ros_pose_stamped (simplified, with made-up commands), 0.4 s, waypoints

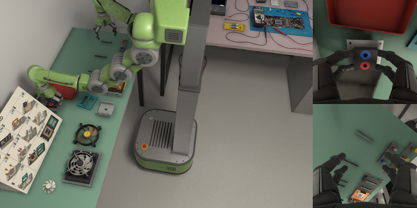R 460 -296 116, 0 0 -100, -86 -52 0, 92, tips 18 -53 146, 18 55 147, -18 54 147, -18 -54 147. L 627 239 47, 1 -1 -100, -99 -10 -1, 48, tips 18 33 139, 18 -31 133, -18 -31 133, -18 33 134. Base. Camera -107 1013 1295, 10 -57 -82, -98 -18 0
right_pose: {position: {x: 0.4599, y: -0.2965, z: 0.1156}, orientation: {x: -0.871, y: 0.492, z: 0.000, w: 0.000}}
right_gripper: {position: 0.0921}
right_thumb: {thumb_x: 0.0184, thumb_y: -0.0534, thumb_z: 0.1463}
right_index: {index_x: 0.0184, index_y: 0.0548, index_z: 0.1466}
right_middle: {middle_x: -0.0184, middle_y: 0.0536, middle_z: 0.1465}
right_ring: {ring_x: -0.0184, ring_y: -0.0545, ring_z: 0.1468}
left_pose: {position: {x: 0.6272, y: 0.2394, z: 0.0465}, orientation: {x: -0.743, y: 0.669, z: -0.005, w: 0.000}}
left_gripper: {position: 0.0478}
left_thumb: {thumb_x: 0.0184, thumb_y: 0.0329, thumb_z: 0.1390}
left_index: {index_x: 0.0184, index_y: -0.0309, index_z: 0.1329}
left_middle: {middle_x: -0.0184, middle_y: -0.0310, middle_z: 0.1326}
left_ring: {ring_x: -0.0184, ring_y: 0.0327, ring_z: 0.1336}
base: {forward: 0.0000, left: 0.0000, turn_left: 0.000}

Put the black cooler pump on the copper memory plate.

right_pose: {position: {x: 0.4588, y: -0.2969, z: 0.1159}, orientation: {x: -0.871, y: 0.492, z: -0.001, w: 0.000}}
right_gripper: {position: 0.0668}
right_thumb: {thumb_x: 0.0184, thumb_y: -0.0449, thumb_z: 0.1458}
right_index: {index_x: 0.0184, index_y: 0.0349, index_z: 0.1347}
right_middle: {middle_x: -0.0184, middle_y: 0.0334, middle_z: 0.1332}
right_ring: {ring_x: -0.0184, ring_y: -0.0366, ring_z: 0.1360}
left_pose: {position: {x: 0.5453, y: 0.1746, z: 0.0707}, orientation: {x: -0.733, y: 0.680, z: -0.006, w: 0.000}}
left_gripper: {position: 0.0329}
left_thumb: {thumb_x: 0.0184, thumb_y: 0.0174, thumb_z: 0.1344}
left_index: {index_x: 0.0184, index_y: -0.0096, index_z: 0.1246}
left_middle: {middle_x: -0.0184, middle_y: -0.0100, middle_z: 0.1257}
left_ring: {ring_x: -0.0184, ring_y: 0.0091, ring_z: 0.1236}
base: {forward: 0.0000, left: -0.0001, turn_left: 0.000}
